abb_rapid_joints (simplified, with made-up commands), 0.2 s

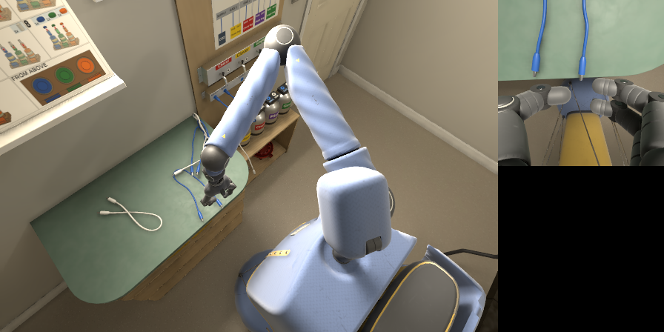R joints 112 17 -110 132 -67 7 -63, 501 12 913, 0 -1 -100, -8 -100 1, 26, tips 0 -25 159, 15 24 160, -15 24 160. Torso joints 641. Base. Camera 152 232 1950, 32 -36 -88, -69 -72 5
MoveAbsJ [112.0,17.2,-110.3,132.3,-66.8,6.6,-62.6], v10, fine, tool0;
g_MoveTo 25.9;
Set_thumb [0.0,-24.9,158.6];
Set_index [15.2,23.6,160.4];
Set_middle [-15.2,23.6,160.0];
Set_torso [641.0];
Set_base [0.0,0.0,0.0];

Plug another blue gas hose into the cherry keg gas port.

MoveAbsJ [108.6,17.1,-112.8,130.2,-66.3,2.7,-64.0], v200, fine, tool0;
g_MoveTo 25.8;
Set_thumb [0.0,-24.8,158.6];
Set_index [15.2,23.5,160.5];
Set_middle [-15.2,23.2,159.7];
Set_base [0.1,0.0,0.0];
